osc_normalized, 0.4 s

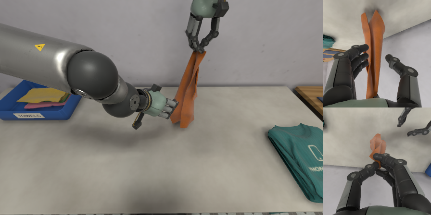R 577 -127 477, -1 0 -100, -19 98 0, 0, tips 0 -4 143, 23 0 143, 0 13 148, -23 2 144. L 478 -10 314, 62 -41 -67, 65 75 14, 40, tips 0 30 145, 23 -28 147, 0 -28 147, -23 -29 147. Base. Head 0 48. Camera 134 0 667, 67 0 -75, 0 -100 0

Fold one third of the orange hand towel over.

[-0.001, -0.004, 0.000, 0.000, 0.000, 0.000, 1.00, 0.000, 0.000, 0.000, 0.000, 0.000, 0.000, 0.000, 0.000, 0.000, 0.000, 0.000, 0.000, 0.028, -0.325, 0.037, -0.150, -0.101, 0.160, 0.42, 0.000, -0.007, 0.000, 0.000, 0.008, 0.000, 0.000, 0.009, 0.000, 0.000, 0.010, 0.000, 0.000, 0.000, 0.000, 0.000, 0.000]
